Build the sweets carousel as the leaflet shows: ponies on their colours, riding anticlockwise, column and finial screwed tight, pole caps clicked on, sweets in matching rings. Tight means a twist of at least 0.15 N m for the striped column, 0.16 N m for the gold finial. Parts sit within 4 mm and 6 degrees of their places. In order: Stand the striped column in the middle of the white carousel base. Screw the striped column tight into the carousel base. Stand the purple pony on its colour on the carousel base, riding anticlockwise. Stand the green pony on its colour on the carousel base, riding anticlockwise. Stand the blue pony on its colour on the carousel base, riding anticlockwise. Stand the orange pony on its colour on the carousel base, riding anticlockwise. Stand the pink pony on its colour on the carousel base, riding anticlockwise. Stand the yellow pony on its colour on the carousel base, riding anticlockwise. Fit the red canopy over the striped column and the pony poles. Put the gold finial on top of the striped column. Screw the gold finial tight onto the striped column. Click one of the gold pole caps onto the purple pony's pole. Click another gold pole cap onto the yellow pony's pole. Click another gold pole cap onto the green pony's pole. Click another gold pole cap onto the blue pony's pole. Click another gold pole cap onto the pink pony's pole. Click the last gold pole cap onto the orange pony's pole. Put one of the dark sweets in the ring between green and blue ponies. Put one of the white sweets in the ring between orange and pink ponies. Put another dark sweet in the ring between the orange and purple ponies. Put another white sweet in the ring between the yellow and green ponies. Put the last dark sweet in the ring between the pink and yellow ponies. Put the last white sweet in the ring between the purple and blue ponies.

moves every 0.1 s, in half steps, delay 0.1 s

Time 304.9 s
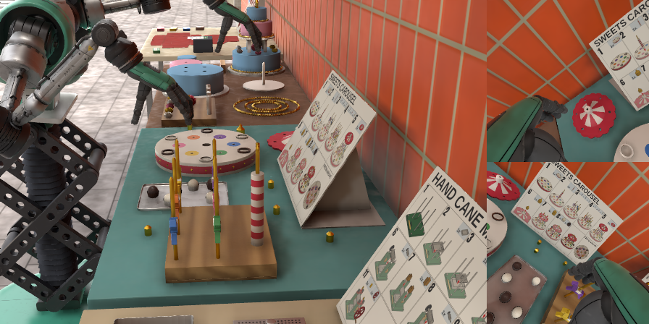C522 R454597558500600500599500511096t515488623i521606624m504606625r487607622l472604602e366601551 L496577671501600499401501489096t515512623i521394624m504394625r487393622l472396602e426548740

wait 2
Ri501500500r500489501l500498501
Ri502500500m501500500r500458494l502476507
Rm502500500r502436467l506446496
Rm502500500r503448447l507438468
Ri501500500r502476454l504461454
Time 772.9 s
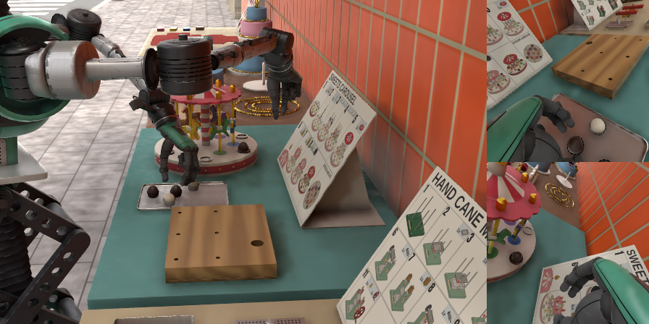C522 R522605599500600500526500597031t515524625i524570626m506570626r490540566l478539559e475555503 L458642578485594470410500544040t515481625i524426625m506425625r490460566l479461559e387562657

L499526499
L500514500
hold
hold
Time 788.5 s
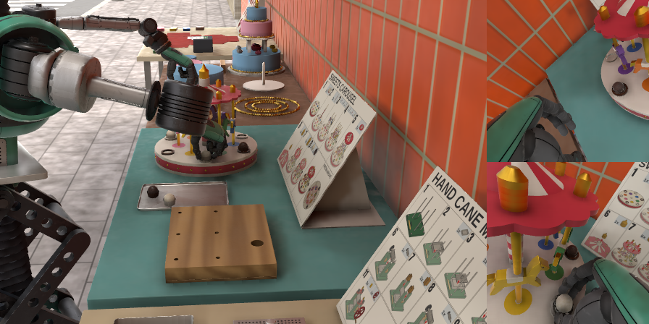C522 R474639615486594531591500542025t514526625i525565626m506567625r490542561l478541555e473575506 L451614708500600501400500499028t515474625i524431625m506432625r490459566l479461559e351557674

R507452485500492500500t501495500i500507500m500506500r500500502l500500501 L565444415500470500500l500500501
R512444478500480500500i499505499m500503500l500499503 L569454410500470500500
R524446473500468500500t501498499e501458449 L568456409500468500500e550454479
R540460469500464500500r500500502l501499503e498460449 L568456409500468500500e560452472
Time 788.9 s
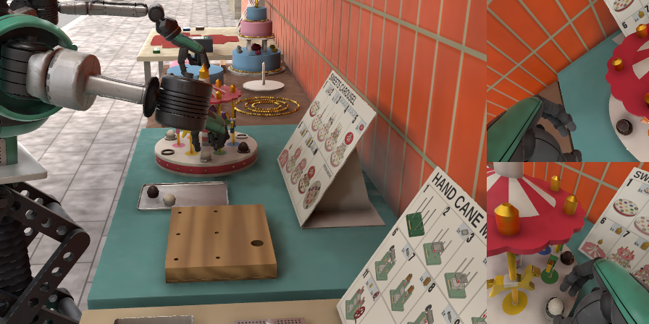C522 R475631612484594530588500547035t515522625i525571626m506572625r490542562l478540556e474571502 L463601692500600501402500479026t515474625i524433625m506433625r490460566l479461560e356547672

R557474470500462500500t500501500 L569456410500468500500e564454465
R564486468499462501500r500500502 L569456410500470500500e571458459
R567492471500460500500 L568456409500470500500
R567494471500460500500r500499501 L563456405500470500500
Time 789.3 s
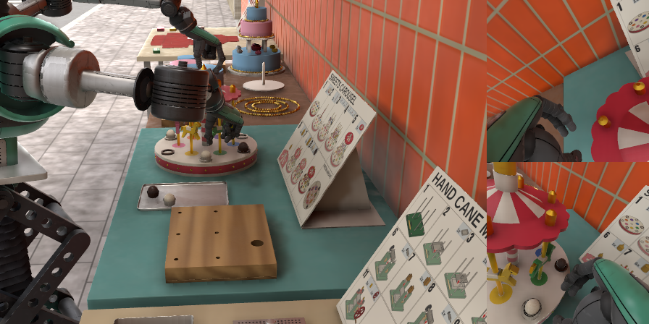C522 R484625606477594524573500568035t515522624i524572625m506572625r490541564l479539559e473564493 L476592674500600500409500458026t515474625i524433625m506433625r490460566l479461560e369538665

R567496471500462500500r500499501 L554456400500468500500
R565492473500462500500 L541454396500470500500e563462436
R557496475501464501500r500499501 L520458391500470500500
R546494481503470500500 L496466390501470499500
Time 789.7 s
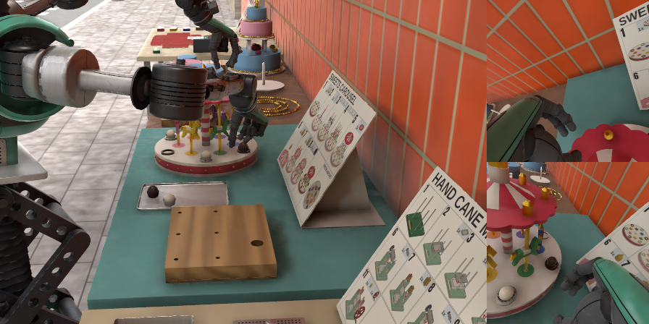C522 R498624600471594517553501585035t515522625i524572625m506572625r490541565l479539559e473564491 L487584654500600500420500440026t515474625i524433625m506433625r490460566l479461560e383531654

R528496486501480499500 L479492398501470499500
L471532416500470500500
R501500499500498500500 L475558443499474501500e524502476
L486558472499482501500e521510485
